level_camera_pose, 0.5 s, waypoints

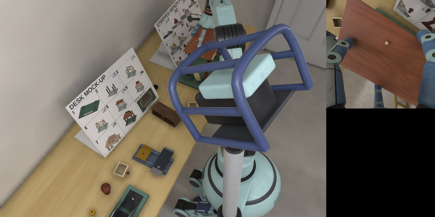R 206 938 1096, -8 98 -17, 46 19 87, 139, tips 0 -65 151, 75 34 145, -77 36 144. Base. Camera 1167, 0 80 59, 100 -1 0
R552735524492598483546519587139t500500500i500500500m500500500 B500500500

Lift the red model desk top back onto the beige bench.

R514724501493598482543519588124i475495506m525495507
